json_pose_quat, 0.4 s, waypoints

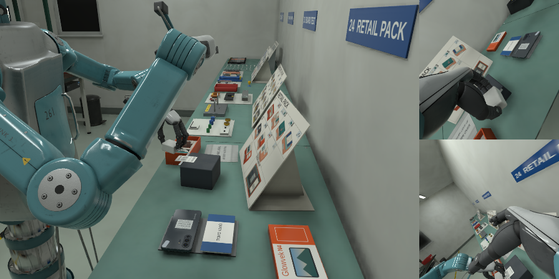R 453 -41 460, -40 90 -16, 91 41 4, 96, tips 15 -12 123, 21 106 124, 4 106 125. L 414 176 138, 0 0 -100, -81 59 0, 45, tips 15 -18 124, 21 -78 126, 4 -79 125. Base. Camera 410 -817 537, 13 92 -37, 99 -14 -1
{"right": {"position": [0.453, -0.041, 0.460], "rotation": [0.535, -0.403, -0.648, -0.363], "gripper": 0.096, "thumb": [0.015, -0.012, 0.123], "index": [0.021, 0.106, 0.124], "middle": [0.004, 0.106, 0.125]}, "left": {"position": [0.414, 0.176, 0.138], "rotation": [0.000, -0.452, 0.892, 0.000], "gripper": 0.045, "thumb": [0.015, -0.018, 0.124], "index": [0.021, -0.078, 0.126], "middle": [0.004, -0.079, 0.125]}, "base": [0.000, 0.000, 0.000]}

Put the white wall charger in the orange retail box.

{"left": {"position": [0.428, 0.230, 0.147], "rotation": [-0.001, -0.617, 0.787, -0.001], "gripper": 0.030, "thumb": [0.016, -0.033, 0.121], "index": [0.021, -0.067, 0.124], "middle": [0.005, -0.074, 0.124]}}
